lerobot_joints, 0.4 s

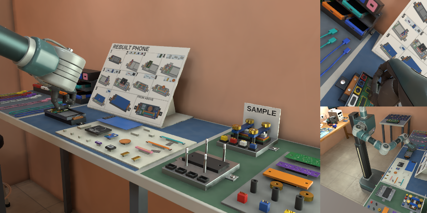R joints 62 3 -86 82 23 -80 82, 550 166 19, 4 2 -100, 100 2 4, 0, tips 18 40 104, 20 50 105, 7 45 63, -10 43 56, -22 42 51. Torso joints 686. Base. Camera -48 -876 332, 72 65 -25, 68 -74 1
{"j1.pos": 62.0, "j2.pos": 3.0, "j3.pos": -86.5, "j4.pos": 82.1, "j5.pos": 23.3, "j6.pos": -79.8, "j7.pos": 82.2, "grip.pos": 0, "thumb_x.pos": 17.6, "thumb_y.pos": 39.9, "thumb_z.pos": 103.8, "index_x.pos": 20.2, "index_y.pos": 50.3, "index_z.pos": 104.6, "middle_x.pos": 6.7, "middle_y.pos": 45.3, "middle_z.pos": 63.2, "ring_x.pos": -9.9, "ring_y.pos": 42.8, "ring_z.pos": 56.0, "little_x.pos": -22.1, "little_y.pos": 41.9, "little_z.pos": 51.1, "t1.pos": 686.2, "forward.pos": 0.0, "left.pos": 0.0, "turn_left.pos": 0.0}

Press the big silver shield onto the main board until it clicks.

{"j1.pos": 60.8, "j2.pos": 2.6, "j3.pos": -87.3, "j4.pos": 80.1, "j5.pos": 24.1, "j6.pos": -79.0, "j7.pos": 81.6, "grip.pos": 0, "thumb_x.pos": 18.4, "thumb_y.pos": 47.5, "thumb_z.pos": 102.1, "index_x.pos": 21.0, "index_y.pos": 43.9, "index_z.pos": 103.5, "middle_x.pos": 6.7, "middle_y.pos": 45.3, "middle_z.pos": 63.1, "ring_x.pos": -10.0, "ring_y.pos": 43.0, "ring_z.pos": 55.8, "little_x.pos": -21.7, "little_y.pos": 41.9, "little_z.pos": 51.3, "t1.pos": 684.5, "forward.pos": 0.0, "left.pos": 0.0, "turn_left.pos": 0.0}
